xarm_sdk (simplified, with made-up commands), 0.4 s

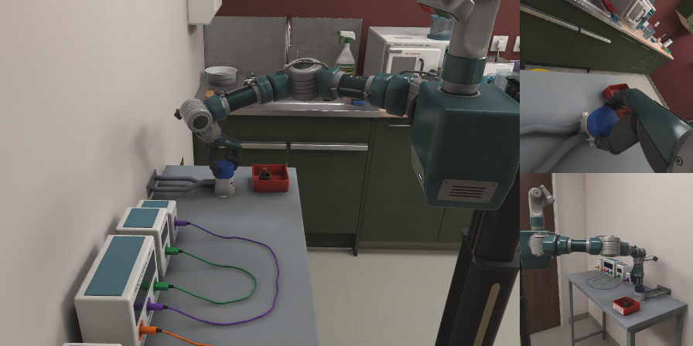R 588 -274 81, 0 1 -100, -64 -77 -1, 51, tips 14 15 124, 24 82 126, 6 81 125, -10 43 56, -22 41 51. Base. Camera 354 920 685, 9 -89 -45, -99 -11 2
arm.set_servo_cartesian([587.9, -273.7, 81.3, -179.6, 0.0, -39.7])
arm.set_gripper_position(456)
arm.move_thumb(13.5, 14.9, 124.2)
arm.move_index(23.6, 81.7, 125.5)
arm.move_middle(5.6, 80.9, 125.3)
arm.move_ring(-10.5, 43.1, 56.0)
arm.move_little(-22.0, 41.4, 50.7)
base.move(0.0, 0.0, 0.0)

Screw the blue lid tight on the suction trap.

arm.set_servo_cartesian([588.8, -274.6, 81.4, -179.7, 0.4, -58.8])
arm.set_gripper_position(322)
arm.move_thumb(20.6, 42.2, 118.2)
arm.move_index(22.7, 68.3, 123.5)
arm.move_middle(6.1, 69.4, 123.0)
arm.move_ring(-10.7, 43.4, 55.9)
arm.move_little(-21.4, 41.0, 51.6)
